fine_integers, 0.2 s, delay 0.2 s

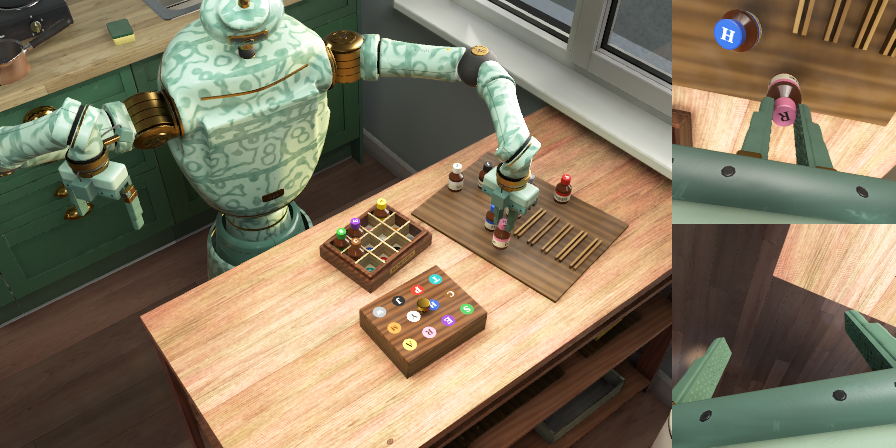R 362 -392 329, -1 1 -100, 74 67 0, 110. L 576 383 103, -1 0 -100, 96 29 -1, 21. Base. Camera 1412 -433 1237, -64 31 -71, 47 88 -4
36238,-39224,32915,-12746,-28616,-34,11000,57636,38326,10312,-18731,-25135,26,2082,0,0,0

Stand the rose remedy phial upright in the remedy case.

36204,-39259,32920,-12748,-28618,-39,11000,55625,35830,16950,-18837,-25048,148,1184,7,2,1
